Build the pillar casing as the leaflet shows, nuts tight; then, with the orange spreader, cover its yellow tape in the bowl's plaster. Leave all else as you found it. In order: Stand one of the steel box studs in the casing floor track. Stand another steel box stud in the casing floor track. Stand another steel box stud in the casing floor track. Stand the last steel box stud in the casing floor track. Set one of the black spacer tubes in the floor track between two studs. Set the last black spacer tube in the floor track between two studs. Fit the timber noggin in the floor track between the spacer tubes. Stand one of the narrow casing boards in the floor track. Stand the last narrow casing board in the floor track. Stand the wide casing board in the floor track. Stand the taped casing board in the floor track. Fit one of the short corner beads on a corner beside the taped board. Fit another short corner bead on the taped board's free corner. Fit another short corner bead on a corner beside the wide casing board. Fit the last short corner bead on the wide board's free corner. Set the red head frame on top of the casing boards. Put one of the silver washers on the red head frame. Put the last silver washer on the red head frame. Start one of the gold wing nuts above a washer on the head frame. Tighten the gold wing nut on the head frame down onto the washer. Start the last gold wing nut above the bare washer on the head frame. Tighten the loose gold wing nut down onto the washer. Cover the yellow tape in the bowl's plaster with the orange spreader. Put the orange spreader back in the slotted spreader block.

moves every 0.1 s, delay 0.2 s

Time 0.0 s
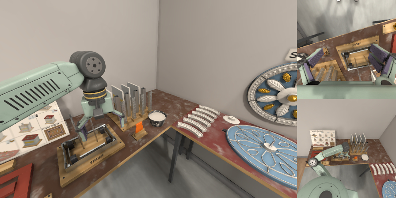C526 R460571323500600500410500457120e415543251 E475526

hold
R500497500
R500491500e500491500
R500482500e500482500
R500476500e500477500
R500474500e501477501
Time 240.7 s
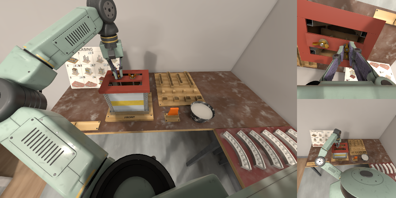C547 R463571361500600500401500486013e423544287 E483547

R500499499
R500497495
R500494490
R500494483
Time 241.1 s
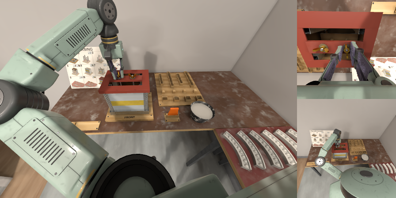C547 R464572361500600500400500496022e422545288 E483547

R501496478
R503498478
R504498481499500500478
R503499489e498497492
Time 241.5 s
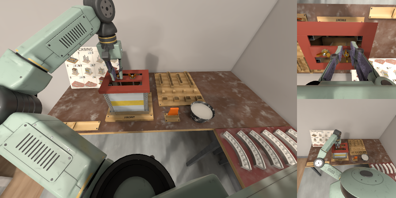C547 R464570354499600501400499496022e420544283 E483547

hold
hold
hold
R500500500
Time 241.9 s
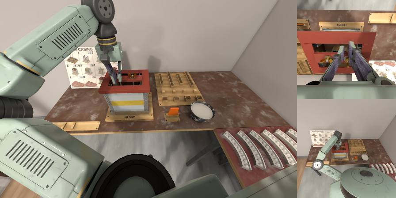C547 R465569349499600500400499496008e419543279 E483547

R501500500
R505500502
R509500504
R507500507
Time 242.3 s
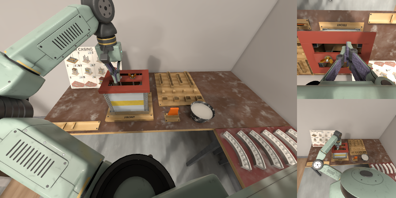C547 R465569349499600500400499496000e419543279 E483547

R500500509
R489500508
R479500510
R475501513
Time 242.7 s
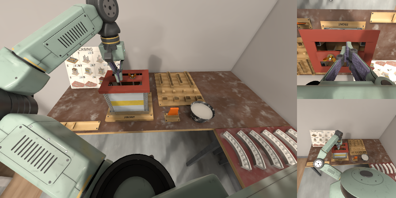C547 R467569351499600499400499496000e421543282 E483547

R477501518
R487501524
R497501528
R507500527
